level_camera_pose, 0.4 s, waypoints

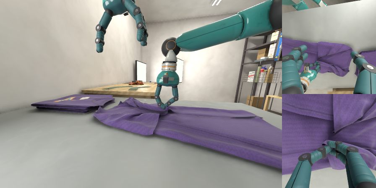R 104 122 394, -5 100 1, -95 -5 30, 0, tips 0 -2 140, 12 4 143, -12 5 144. L -58 -91 270, 1 99 -15, -93 6 36, 115, tips 0 67 145, 12 -65 146, -12 -65 147. Base. Head -28 10. Camera 168, 0 17 98, 100 0 0
R526530348495600501405495530000t500500500i500500500m500500500 L485477318501599485407506536115t500500500i500500500m500500500 B500500500 E500500

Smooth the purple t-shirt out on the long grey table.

R524530345t500520487i500483491m500481490 E501500
